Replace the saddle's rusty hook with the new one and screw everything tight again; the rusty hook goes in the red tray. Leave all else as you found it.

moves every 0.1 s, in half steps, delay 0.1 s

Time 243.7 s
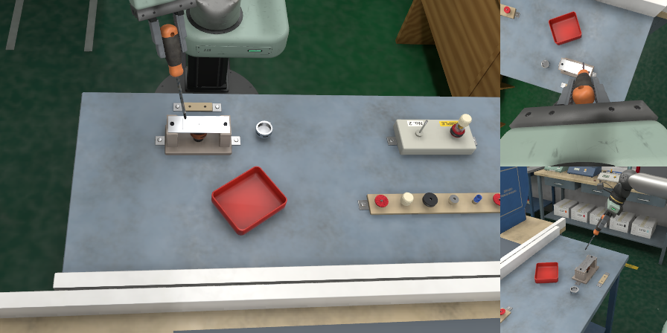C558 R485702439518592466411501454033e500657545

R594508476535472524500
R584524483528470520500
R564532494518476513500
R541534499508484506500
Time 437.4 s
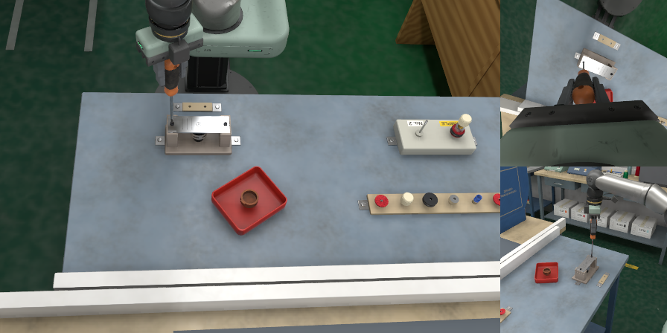C558 R482711431500600501578500562033e495666519

R501500499500388500500
R500500500500388500500
R500500500500390500500
R500500500500390500500
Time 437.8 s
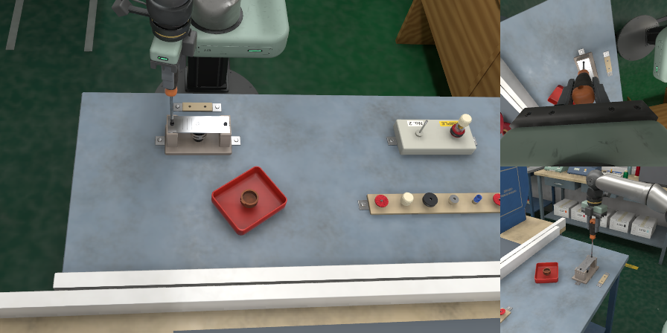C558 R482712431499600500515500599033e492666520

R500500500500388500500
R499500501500396500500
R499504501500436500500
R500510500500486500500
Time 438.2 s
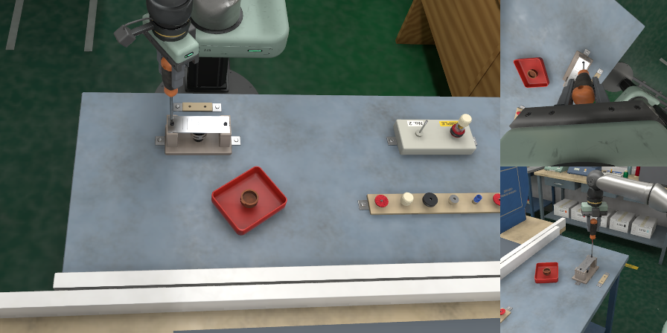C558 R482712431499600500433500574033e490666520

R500508500500544500500
R500504500500588500500
R500504500500606500500
R501504499501610501500
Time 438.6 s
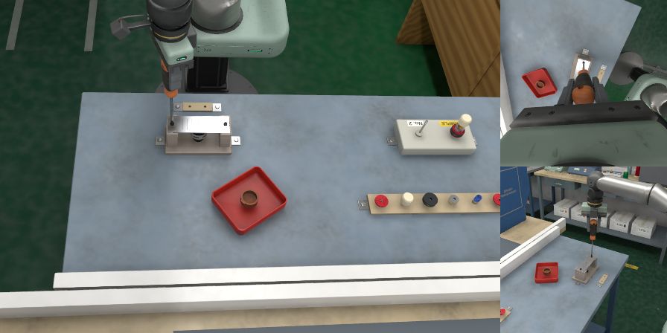C558 R482713431499600500467500594033e491665521

R501504499501610501500
R500504500500604500500
R500504500500566500500
hold
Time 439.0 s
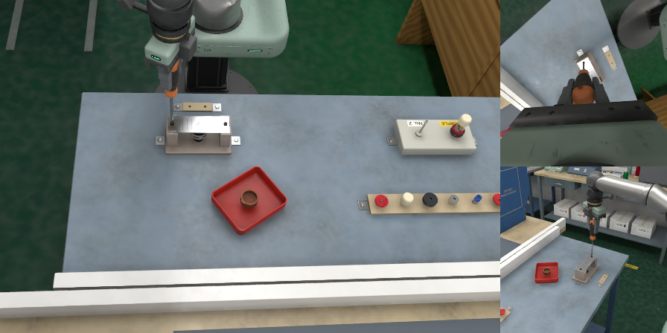C558 R482713431499600500542500591033e493665520

hold
hold
R500504500500524500500
R500504500500546500500
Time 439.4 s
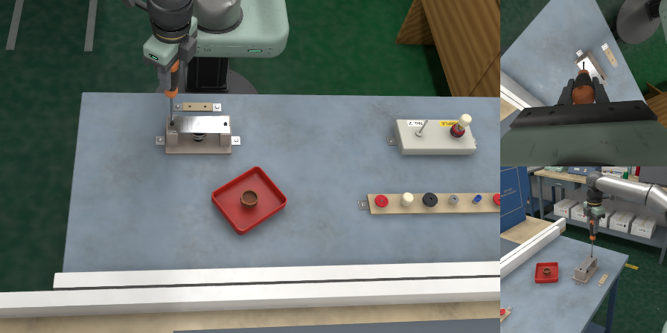C558 R482713431499600501547500588033e494665520

R500504500500554500500
R500504500500554500500
R500504500500554500500
R499504499500554500500
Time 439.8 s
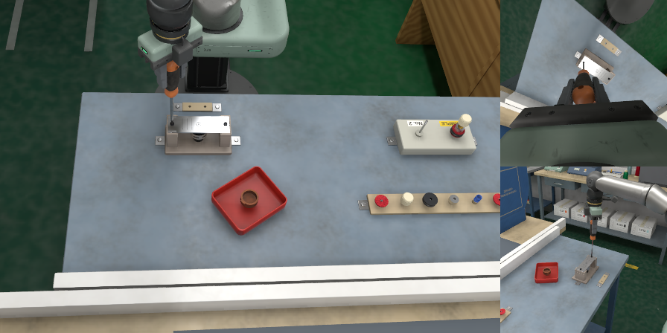C558 R482713431499600500578500563033e495665520

R499504499500554500500
R500504500500556500500
R500504500500556500500
R501504499500556500500
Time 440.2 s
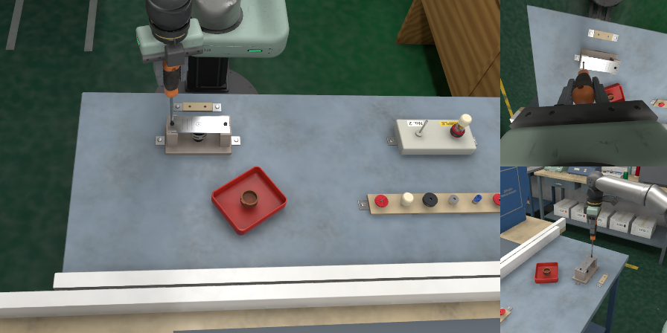C558 R482713431500600501596500527033e496665519

R500504497500556500500
R499504499500554500500
R500504500500542500500
R500504500500528500500
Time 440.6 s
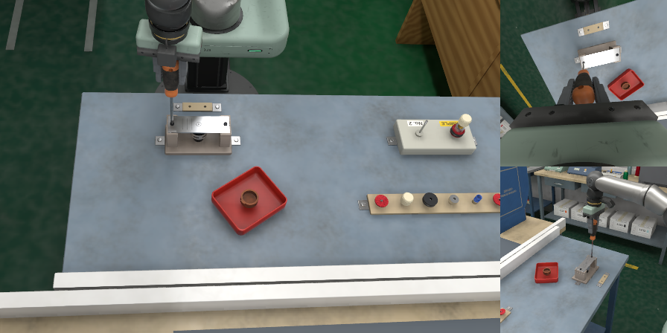C558 R482713431500600501599500490033e497666519

R500504500500522500500
R499504499500522500500
R499504499500522500500
R500504500500522500500
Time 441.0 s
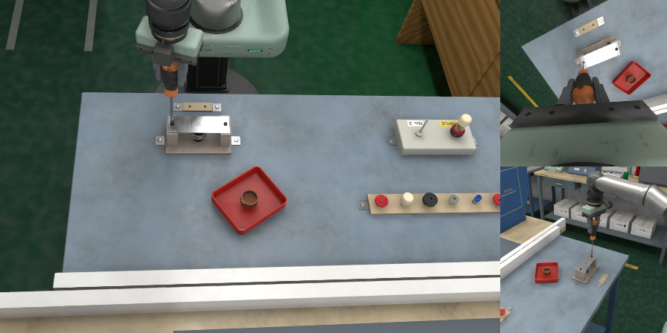C558 R482713431500600501597500475033e497666519

R500504500500522500500
R501504499500522500500
R500504497500522500500
R500504500500522500500
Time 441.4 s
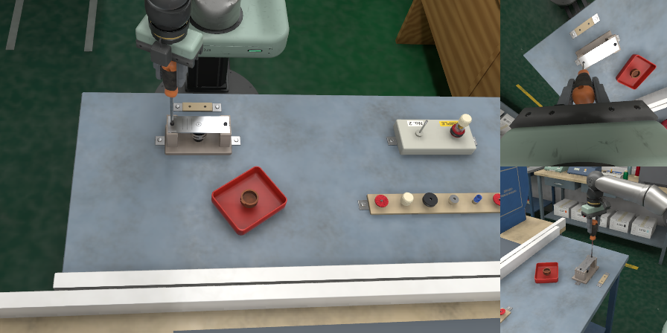C558 R482713431501600501593500464033e498666519

R500500500500498500500
hold
hold
hold
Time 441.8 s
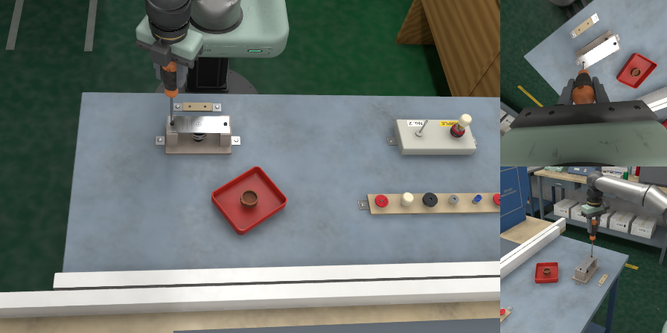C558 R482713431500600501593500462033e498666519

hold
R499502499500514500500
R499504499500526500500
R499504499500518500500
hold
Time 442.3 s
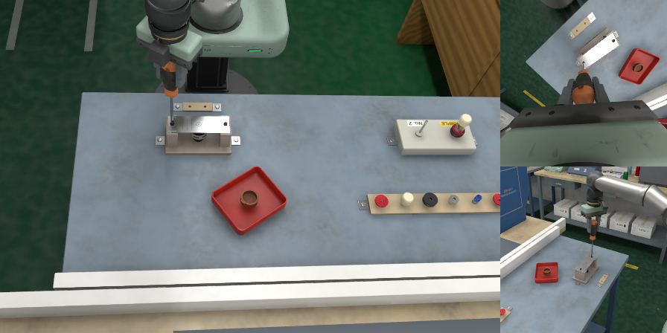C558 R482713431501600501588500453033e498666519

hold
R499504499499514501500
R499504499499522501500
R499504499500518500500
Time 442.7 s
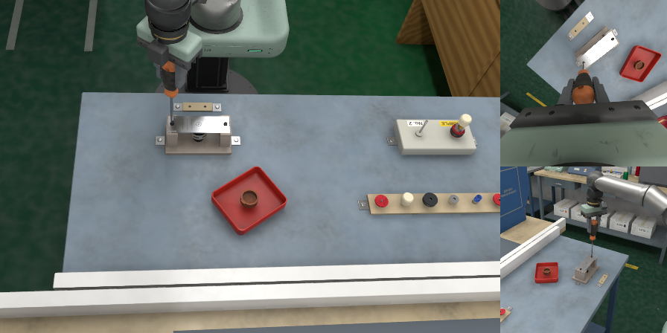C558 R482713431501600501587500450033e498666519

hold
hold
R500502500499494501500
R500500500499486501500
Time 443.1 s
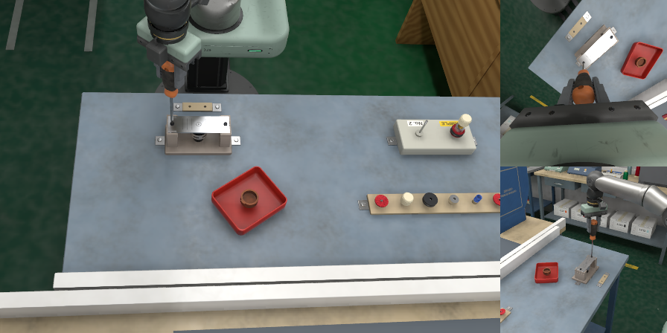C558 R482713431501600501583500445033e498666518

R499494499499488501500
R497484497499502499500
R483472491493534493500
R469468486486568483500
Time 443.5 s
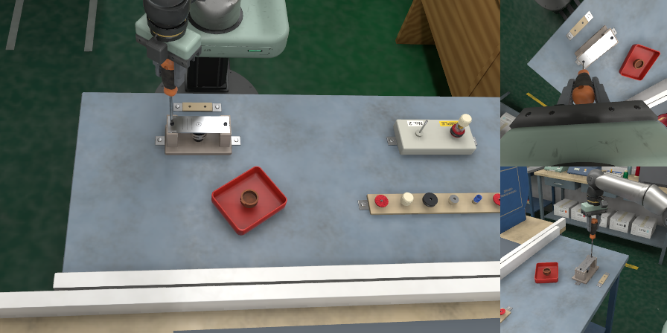C558 R481710431502600500584498446033e498666518

R458480485481588471500
R452494485476598464500
R451508487476602459500
R453518487476602453500
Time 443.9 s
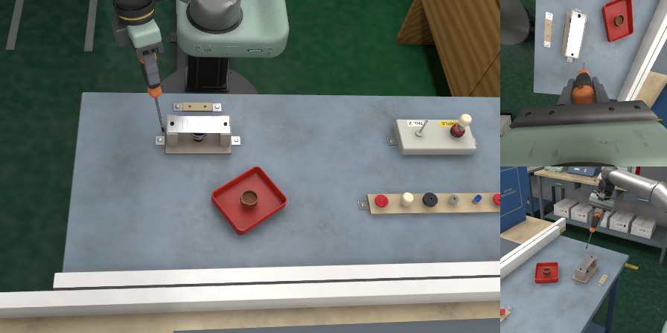C558 R471707427517596478528474408033e494664522

R459530487478598446500
R465540487478596443500
R473552481477592439500
R482560479475588437500
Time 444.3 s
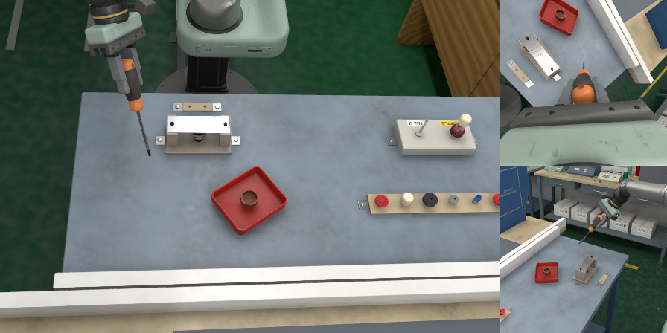C558 R463715424526579445446465424033e493660533

R486566477475578443500
R493566476475568449500
R499568476478554457500
R502570476479540467500
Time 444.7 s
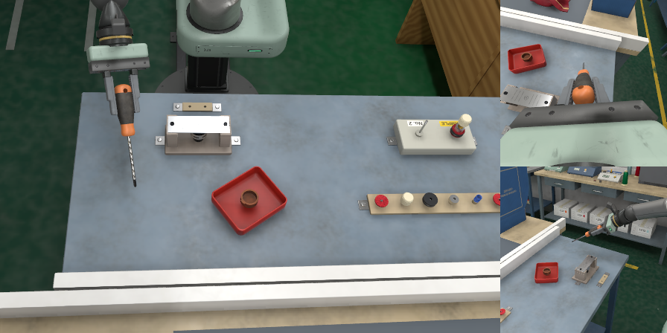C558 R460728418516556419405488473033e493659537

R499570473483526480500
R496570473487518490500
R496562479492510494500
R499552487496504499500
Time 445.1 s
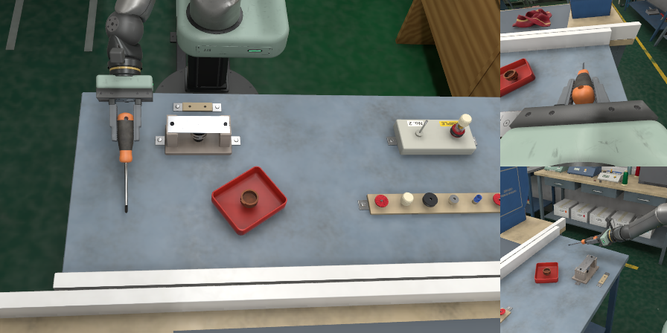C558 R460744413507545411400499492033e491662529

R497544497
R499536507
R498540513
R498540513
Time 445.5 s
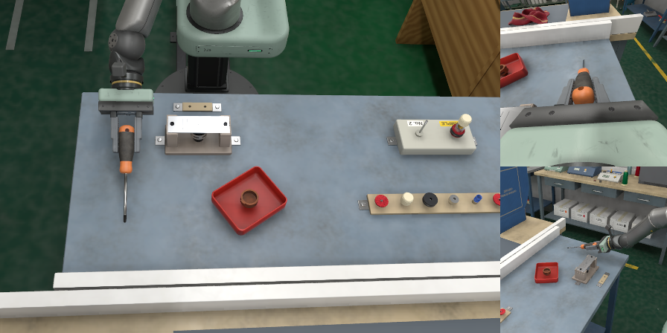C558 R459752412507543410400500492033e489665522

R500534508
R500530508
R500526506
R501522504
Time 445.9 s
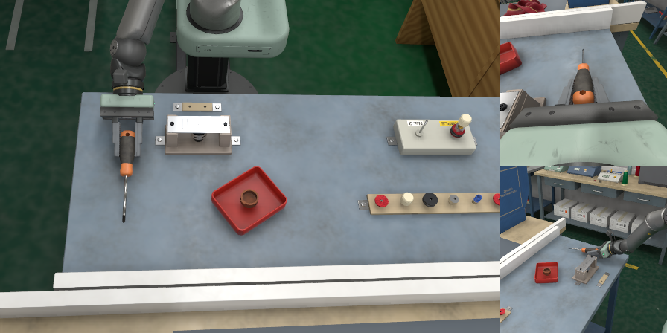C558 R459760415506544410400499493032e488667518

R503516503501500499500
R501514501
R501510501
hold
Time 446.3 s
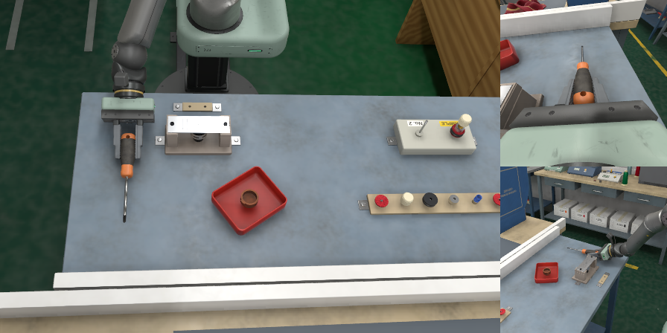C558 R459763415506542410400500494032e488668516

hold
R500502500503498500515
hold
hold
hold
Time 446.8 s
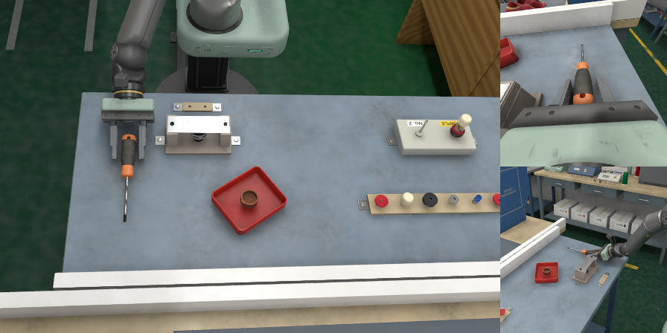C558 R459764415506543410400500493047e488669515

R501496501
R500486503
R499468507504500501506
R500442514507500501500
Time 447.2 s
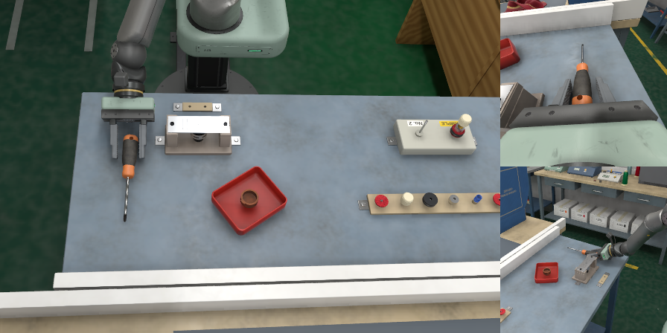C558 R459762416507544410400500493047e488668517

R500422523511500500513
R497412531514500500500
R497406537514500500506
R498408538516500502500
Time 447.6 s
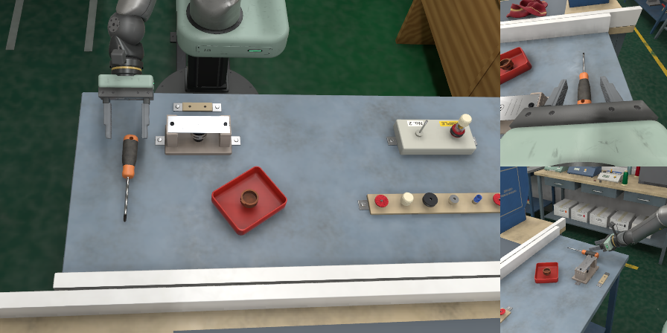C558 R459749419507550413400500493063e491661532

R497416534516500502500
R497426528513500502500
R497440523508500500500
R498460513506500500500
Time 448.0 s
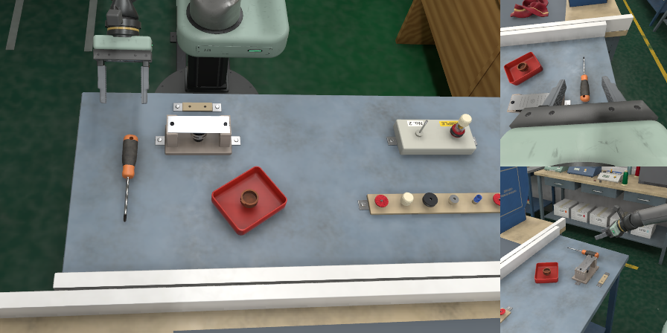C558 R458727428506559420400499493069e496657547

R500480506
hold
hold
hold
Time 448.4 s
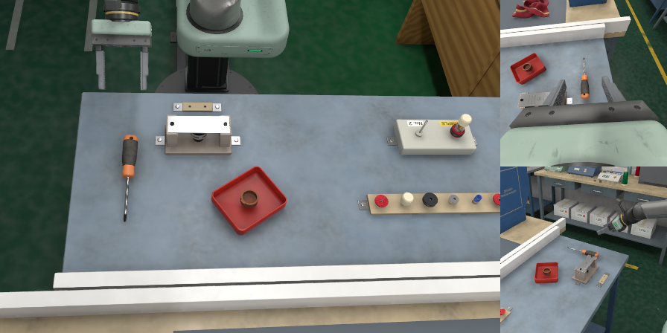C558 R458722430505561421400500493069e497656551

hold
hold
hold
hold
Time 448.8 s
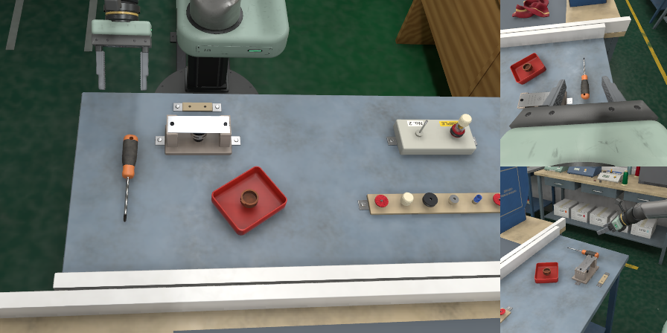C558 R458722430506561421400500493069e497656551

hold
hold
hold
hold
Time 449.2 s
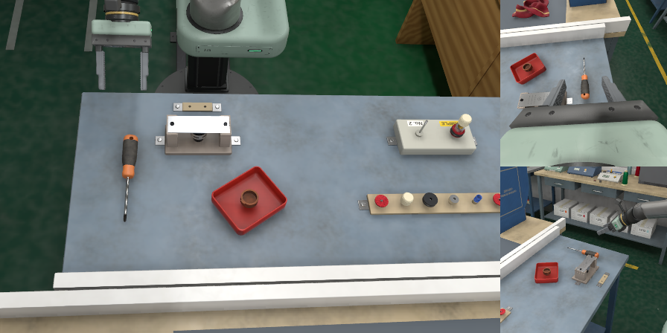C558 R458722430506561421400500493069e497656551

done
